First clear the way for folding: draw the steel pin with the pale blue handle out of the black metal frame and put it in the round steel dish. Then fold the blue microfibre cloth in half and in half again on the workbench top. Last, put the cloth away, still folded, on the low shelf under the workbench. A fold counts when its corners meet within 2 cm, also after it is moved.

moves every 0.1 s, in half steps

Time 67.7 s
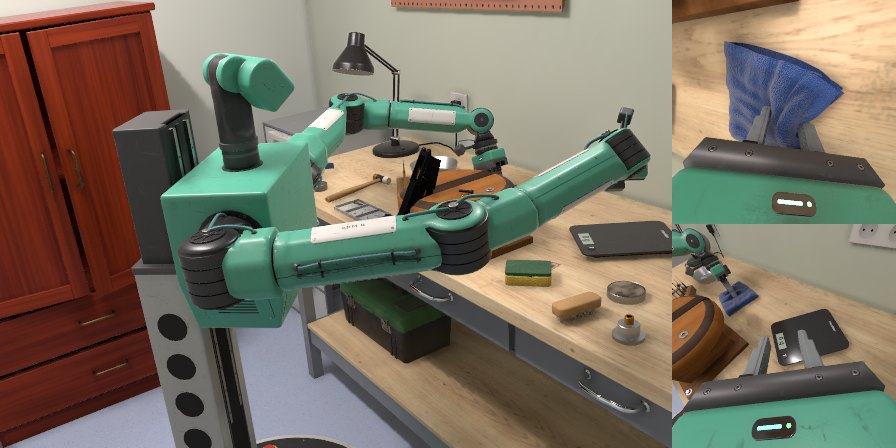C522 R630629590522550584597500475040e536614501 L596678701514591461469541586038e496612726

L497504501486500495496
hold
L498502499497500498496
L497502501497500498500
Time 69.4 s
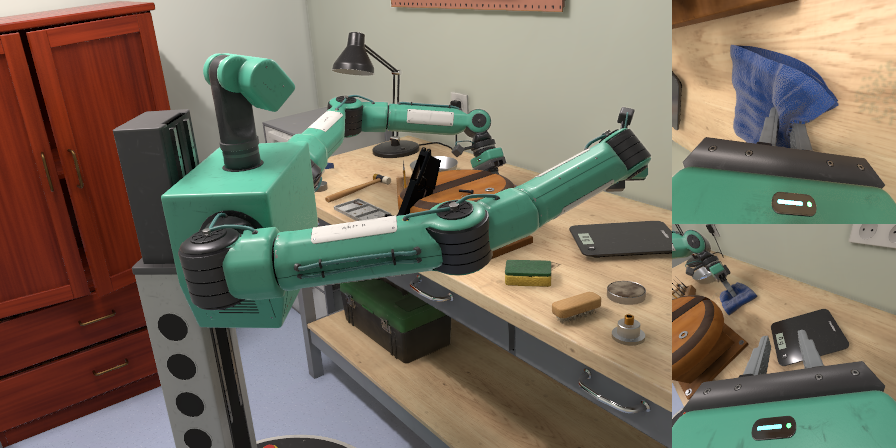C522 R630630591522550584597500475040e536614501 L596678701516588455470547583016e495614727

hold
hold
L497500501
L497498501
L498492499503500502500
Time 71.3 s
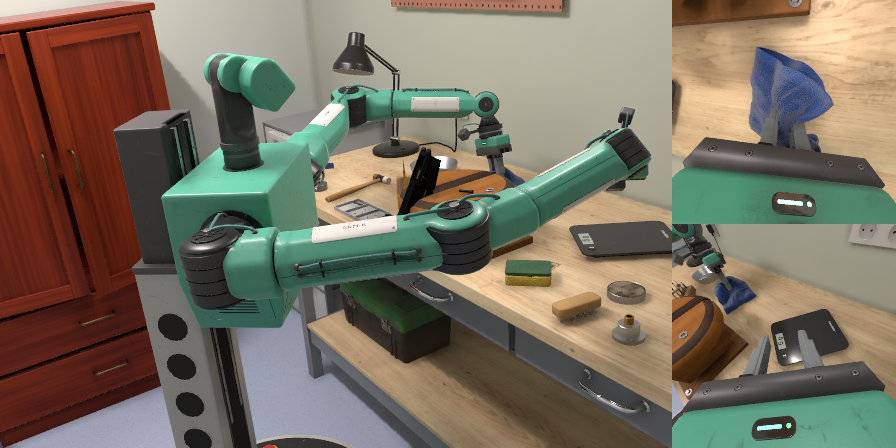C522 R630629590522550584597500475040e536613501 L596667699509596474468528590015e498607725

R496472499e500474510 L498472499e507474497
R494460498e500464510 L497462501e509460497
R495454497e502460511 L496452499503500499500e507456497
R497446498e501454513 L497444498e507452497
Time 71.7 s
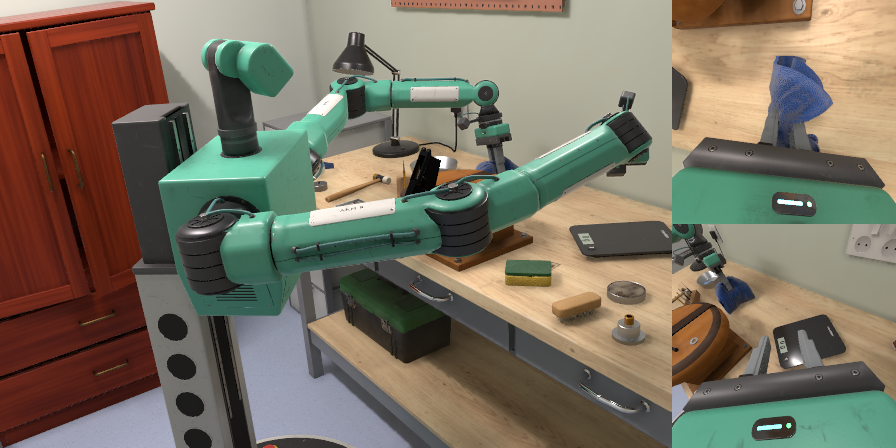C522 R630620590522550584597500475040e536606501 L596658699510596475468527591015e498601725

R496444499e501452513 L497444498e508448496
R496452499e501458513 L498450499e508450496
R497456498e501462513 L498456499e508454496
R497460498e502464511 L497460498e507458497
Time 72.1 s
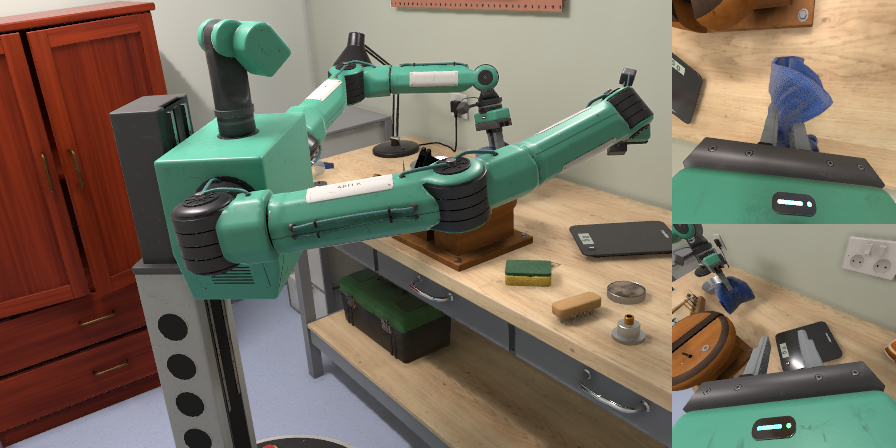C522 R630610591522550584597500475040e536596501 L597648699509596475468527591015e498591725

R497458498e500462510 L497458498e507456497
R497456498e502460511 L496454499e507452497
R495454497e502458511 L496452499e508450496
R495458497e502464511 L497456498e508456496
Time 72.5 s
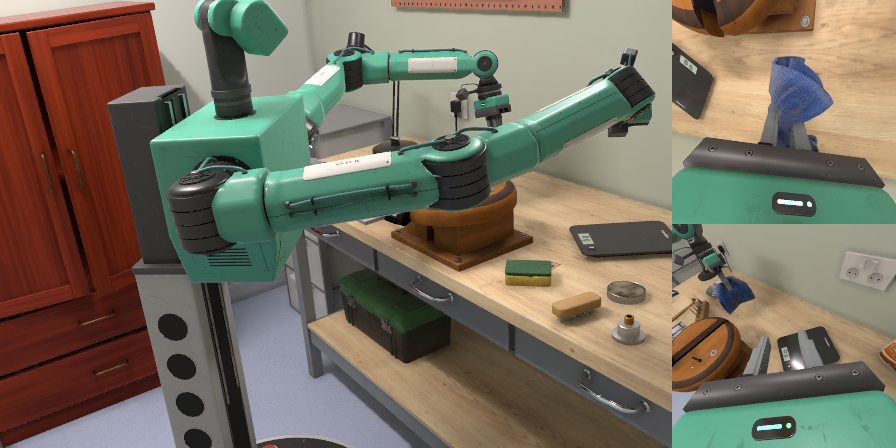C522 R630601591522550584597500475040e536587501 L596639699509596475468527591015e498582725

R497460498e502466511 L498460499e508458496
R497458498e501462513 L498456499e508454496
R496462499e502464511 L496462499e508458496
R494462498e502466511 L496462499e507460497
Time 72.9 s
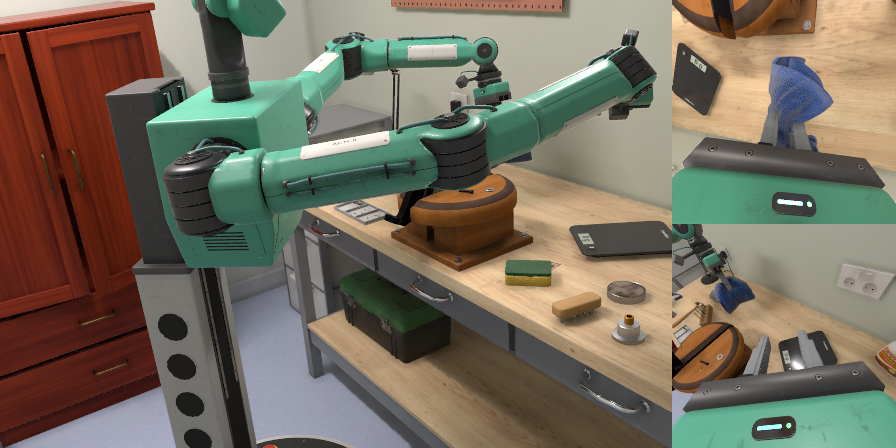C522 R630593591522550584597500475040e536578501 L596631699509596475468527591015e498574725

R495462497e502466511 L497462498e508458496
R497462498e501468513 L498460499e508460496
R497464498e501468513 L497460498e508460496
R496464499e502470511 L497464498e508462496
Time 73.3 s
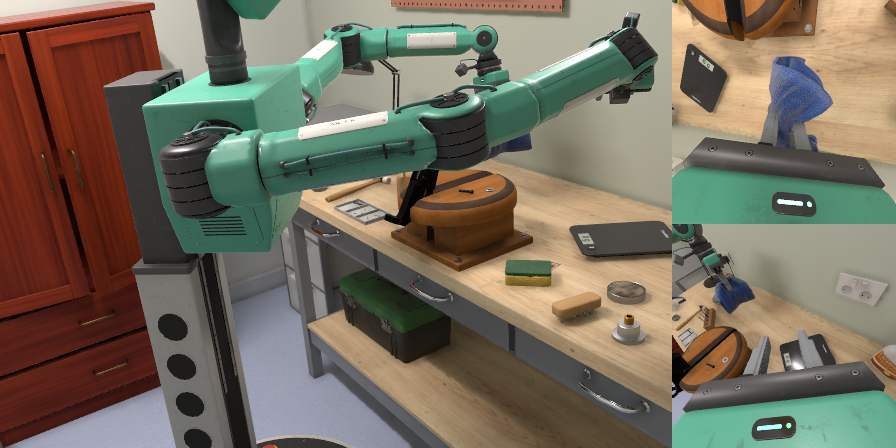C522 R630585591522550584597500475040e536571501 L597623699510596475468527591015e498566725

R495462497e502466511 L497462498e508458496
R495466497e502470511 L496466499e508460496
R495476497e502476511 L497474498e508466498
R496488499e502486511 L497486498e509476497
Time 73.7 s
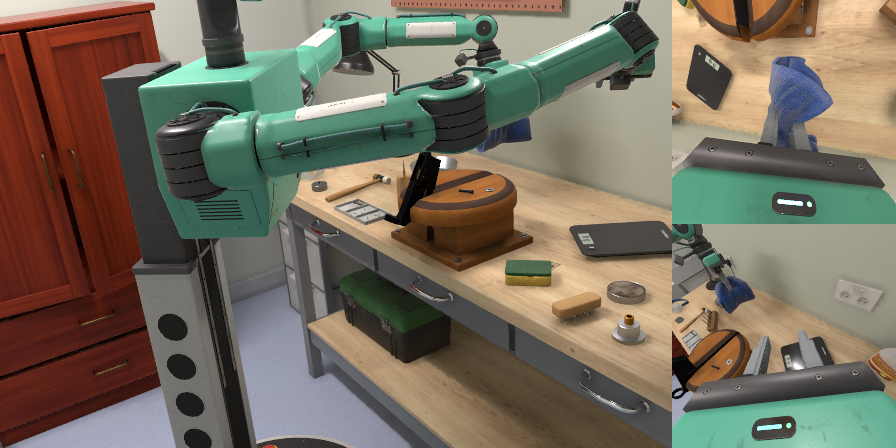C522 R630580590522550584597500475040e536564501 L596617699510596475468527591015e498559725

hold
hold
hold
R495494497
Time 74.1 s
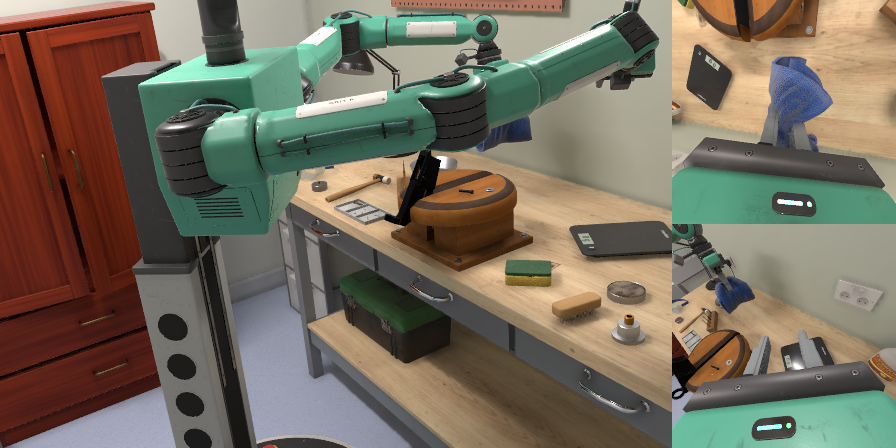C522 R630580591522550584597500475040e536563501 L597618699509596475468527591015e498558725

hold
hold
hold
hold
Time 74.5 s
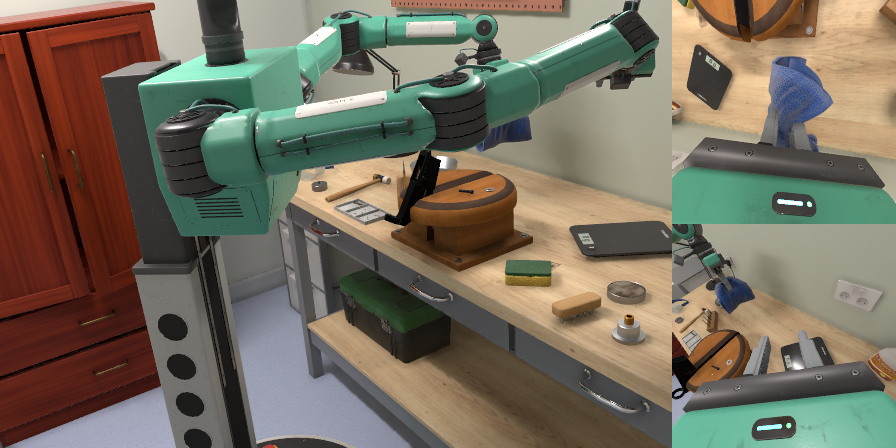C522 R630580591522550584597500475040e536563500 L597617699509596475468527591015e498558725

hold
hold
hold
hold
